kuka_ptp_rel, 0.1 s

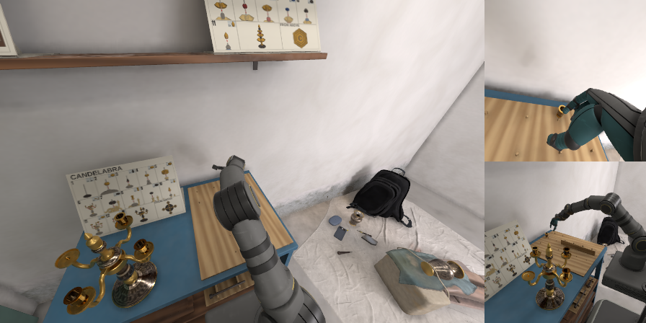R joints -23 40 -39 85 54 25 -5, 653 -18 142, 18 30 -93, 87 -49 1, 28, tips 13 11 104, 13 67 105, 5 36 62. Torso joints 458. Base. Camera 22 128 706, 76 -29 -59, -36 -93 0

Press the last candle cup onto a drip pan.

PTP_REL {A1 1.66, A2 5.04, A3 -1.50, A4 -5.69, A5 0.06, A6 1.08, A7 5.57}
